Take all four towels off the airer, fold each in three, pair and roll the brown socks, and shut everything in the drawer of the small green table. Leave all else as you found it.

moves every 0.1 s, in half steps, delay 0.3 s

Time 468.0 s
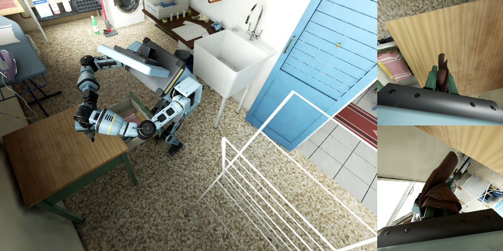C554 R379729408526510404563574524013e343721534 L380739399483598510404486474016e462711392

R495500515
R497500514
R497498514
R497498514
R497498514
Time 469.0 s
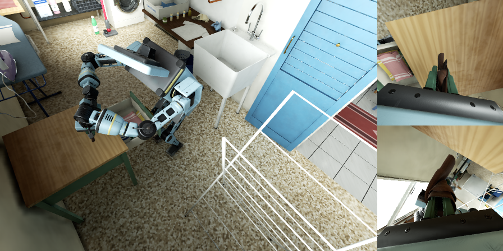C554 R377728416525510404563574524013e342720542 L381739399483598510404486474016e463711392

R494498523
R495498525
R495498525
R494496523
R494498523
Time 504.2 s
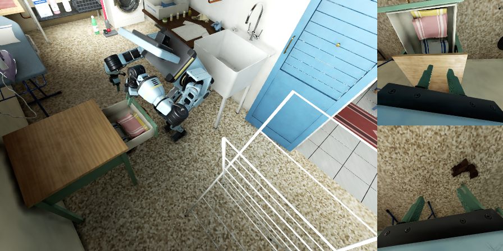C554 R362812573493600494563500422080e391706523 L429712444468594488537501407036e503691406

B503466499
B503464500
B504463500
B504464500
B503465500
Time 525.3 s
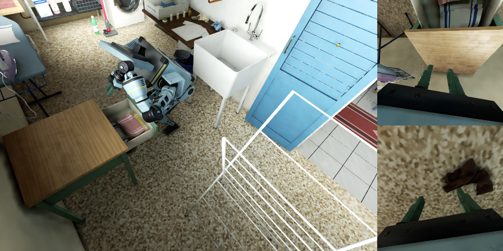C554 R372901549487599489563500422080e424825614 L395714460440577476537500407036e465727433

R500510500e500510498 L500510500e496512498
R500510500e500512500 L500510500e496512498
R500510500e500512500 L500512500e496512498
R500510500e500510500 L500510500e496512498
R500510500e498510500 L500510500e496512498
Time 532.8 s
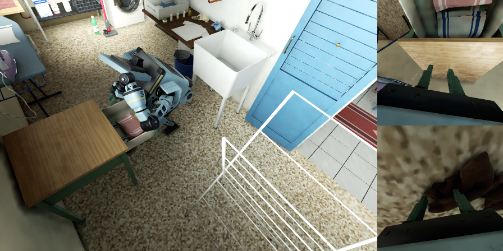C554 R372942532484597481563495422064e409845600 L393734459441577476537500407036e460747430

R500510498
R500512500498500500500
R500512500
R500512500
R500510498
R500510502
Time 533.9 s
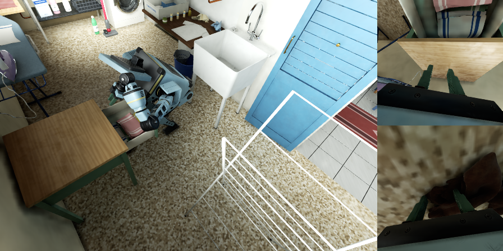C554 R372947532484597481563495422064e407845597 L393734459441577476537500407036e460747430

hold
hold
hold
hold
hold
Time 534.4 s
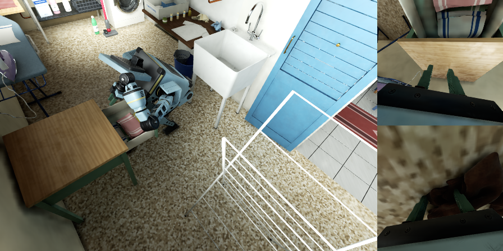C554 R372948532484597481563495422064e407845596 L393734459441577476537500407036e460747430

hold
R502502500
R502504500
hold
hold
R502506500
R502504500500500498495
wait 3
R500506500500500500494
hold
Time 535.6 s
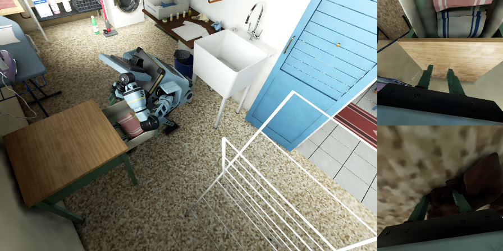C554 R372948532484597481563495422059e407845596 L393734459441577476537500407036e460747430

R500504502498500500494
hold
R500504502500500500495
hold
R500504502500500500494
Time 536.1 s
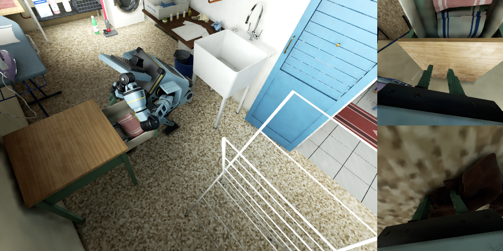C554 R373948532484597481563495422048e407845596 L394734459441577476537500407036e460747430

hold
R500506502502500500495
hold
R500504504500500500494
hold
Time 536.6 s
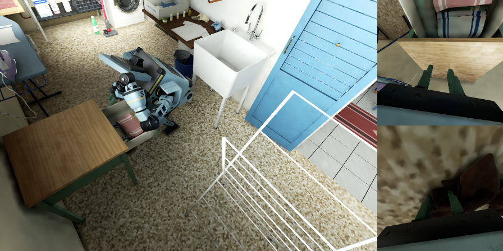C554 R373948532484597480563494422037e407845596 L394734459441577476537500407036e460747430

R498506504502500500494
hold
R498506504502500500494
hold
R499504506502502502483
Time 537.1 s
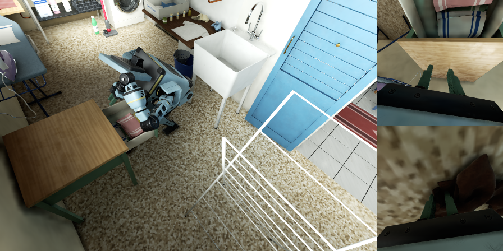C554 R373948531485597480563494422022e407845596 L394734459441577476537500407036e460747430

hold
R499506506
hold
hold
hold
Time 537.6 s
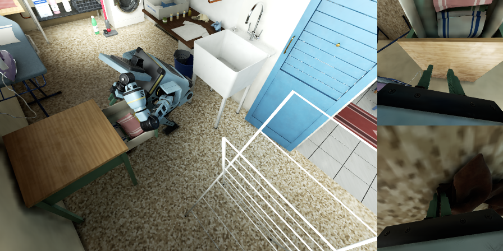C554 R373948531484597480562494422005e407845596 L394734459441577476537500407036e460747430

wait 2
R499492506
R495484511504500502500
R493480509506498503500
R495476507506498503500
R497474506504500504500
R495474509504500504500e502502522
R491468513e499502530
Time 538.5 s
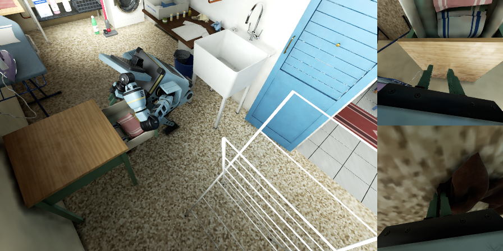C554 R372945533483597483563497422005e408845598 L393734459441577476537500407036e460747430

R492462521e504500540
R492460523
R490460523
R489460525
R491460525
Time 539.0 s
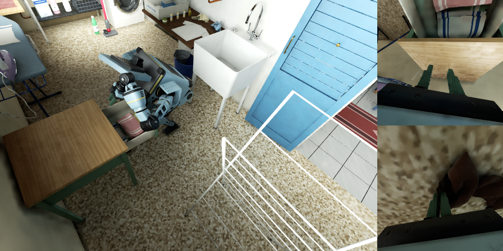C554 R370937536481597485563500423005e410845605 L393734459441577476537500407036e460747430

R489460525
R488460523
R491460525
R490462521
R493476515
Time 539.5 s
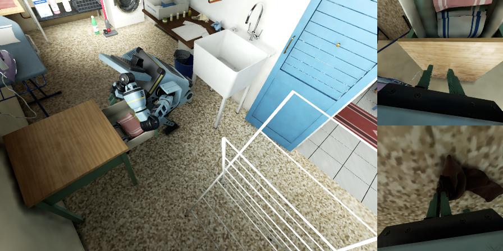C554 R368925543481597485563500423005e411845615 L393734459441577476537500407036e460747430

hold
hold
hold
hold
hold
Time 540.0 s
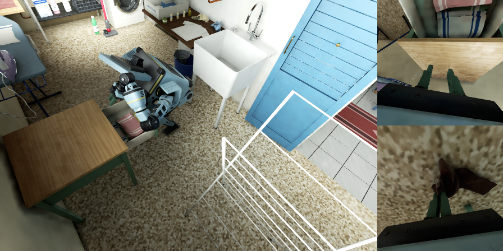C554 R366918548481597485563500423005e412844621 L393734459441577476537500407036e460747430

R500494500 L500494500
R500486500e506490497 L500486500e502486502
R500476500e510480495 L502476502e504476504
R500468498e512472495 L502466502e505468506
R500460500e510468497 L502458502e503462508
R498450500500502500500e510464499 L500450502e501456510
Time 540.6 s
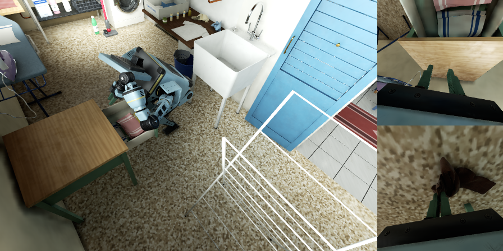C554 R366916548481597485563500423005e412843621 L393732458441577476537500407036e460746430

R498444498e510462499 L500444502e499454512
R500448498e508460499 L502448500e501456510
R500456500e506458497 L502454500e505460510
R500458500500500502500e506456497 L500458500498500502500e507460507
R500456498e506456497 L500456502e507460509
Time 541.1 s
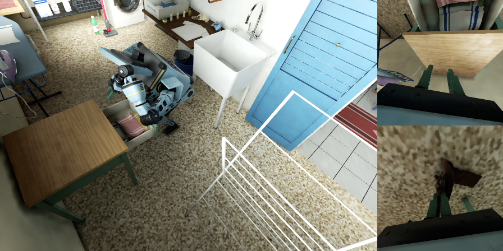C554 R366903547481597485563500422005e415834620 L394719459441577477537500407036e461735432

R500456498e506456497 L502456500e505460510
R498460500e504456498 L500458500e505460510
R498458500e504456498 L500458500e505458510
R500458500e504456498 L500460500e507460509
R500460500e504456498 L500460500e507462507
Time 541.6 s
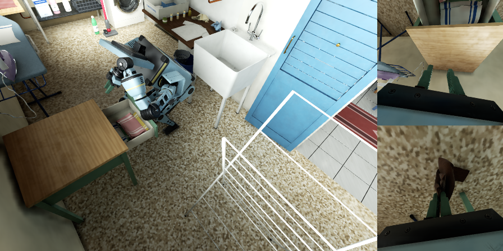C554 R366891547480597485563501422005e416823620 L394707459440576476537500407036e462724435

R500462500e504456498 L500462500e507462507
R500460500e504456498 L500460500e505460510
R500460500e504456498 L500460500e505462508
R500462500e502456498 L500462500e507462507
R500462500e502456498 L500462498e507462507
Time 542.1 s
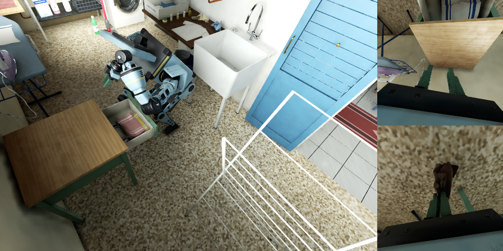C554 R365880547480597485563501422005e417811619 L394696459440576476537500407036e464713437

R500460500e504456498 L500460498e505460508
R500458500e504456498 L500460500e503462508
R500460500e504456498 L498462500e503462508
R500460500e504458498 L498460498e503462508
R500460500e504460498 L498462498e501462508
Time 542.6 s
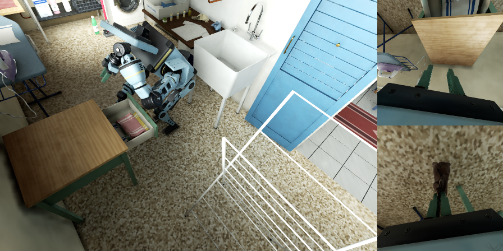C554 R365869547480597485563501422005e418799618 L394685459440576476537500407036e466702439

R500462502e504460498 L500462500e501464508
R500462502e504460498 L500460500e499464508
R502462500e504460498 L500462498e499464508
R502464500500500498500e504460496 L498466498500500498500e499466506
R502470502e504460496 L498474498e501472506
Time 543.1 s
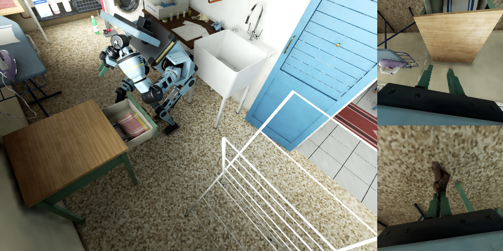C554 R365858547480597485563501422005e419788617 L394674459440576476537500407036e466693441

R500480502e504470496 L500480500e498482504
R500490502e504484498 L500490500502500500500
hold
R500498500
hold
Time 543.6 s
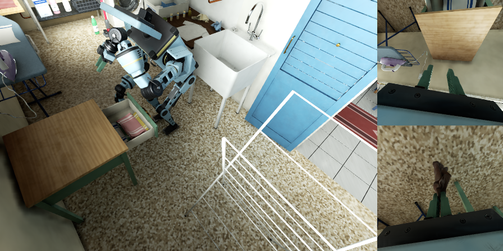C554 R366851547481597485563500422005e420777616 L394667459441577476537500407036e466685443

hold
hold
hold
hold
hold
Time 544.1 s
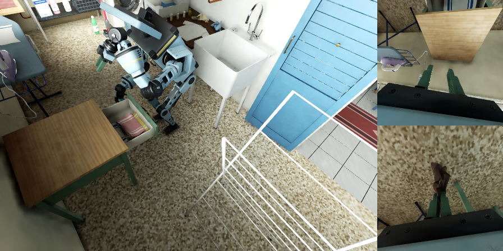C554 R366851548481597485563500422005e420777616 L394667459441577477537500407036e466685443

hold
hold
hold
hold
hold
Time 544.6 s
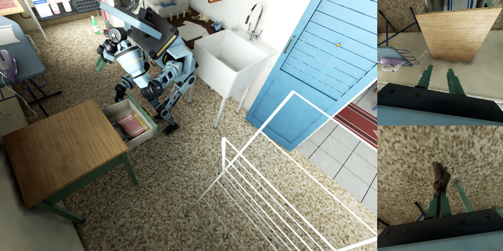C554 R366851548481597485563500422005e420777616 L394667459441577477537500407036e466684443

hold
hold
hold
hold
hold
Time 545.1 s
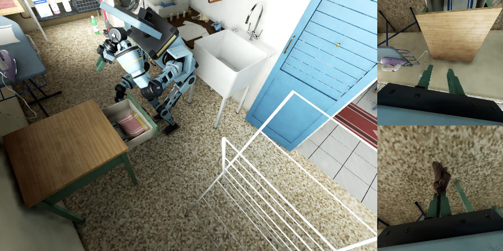C554 R366851548481597485563500422005e420777616 L394667459441577477537500407036e466684443

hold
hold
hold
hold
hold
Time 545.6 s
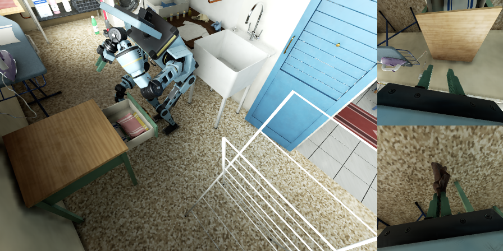C554 R366851548481597485563500422005e420777616 L394667459441577477537500407036e466684443

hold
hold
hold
R494464501500500502500 L504502498500498500500
R486430501498500504500 L508506495500498498500e514496495
R482416502496500504500 L512508495500498498500e521494492
